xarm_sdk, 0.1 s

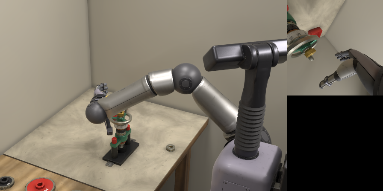R 561 -196 1087, -26 -96 -9, 96 -25 -11, 81, tips 13 -10 103, 18 89 104, 3 90 105, -11 90 102. Base. Camera -145 1009 1848, 39 -79 -48, -89 -45 1
arm.set_servo_cartesian([561.0, -196.2, 1086.9, -128.6, 81.8, 126.5])
arm.set_gripper_position(850)
arm.move_thumb(12.5, -10.4, 103.3)
arm.move_index(17.7, 89.0, 104.3)
arm.move_middle(3.3, 89.6, 105.3)
arm.move_ring(-10.5, 89.9, 102.2)
base.move(0.0, 0.0, 0.0)

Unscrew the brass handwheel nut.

arm.set_servo_cartesian([532.3, -190.5, 1078.0, -174.4, 85.0, 69.9])
arm.move_thumb(12.5, -10.3, 103.3)
